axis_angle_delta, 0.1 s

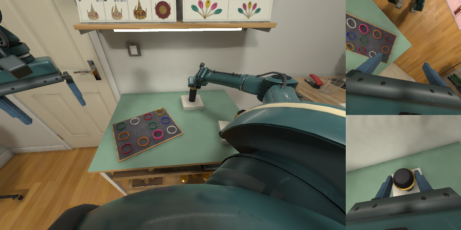R 568 -611 962, 61 -43 -67, -59 -81 -1, 58. L 478 49 1151, 0 0 -100, 0 100 0, 110. Base. Head -38 43. Camera 94 -51 1352, 57 -45 -68, -62 -79 0

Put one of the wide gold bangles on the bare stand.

right position: 0.0 0.0 -4.7; gripper: 5.4
left position: 0.0 0.0 0.0
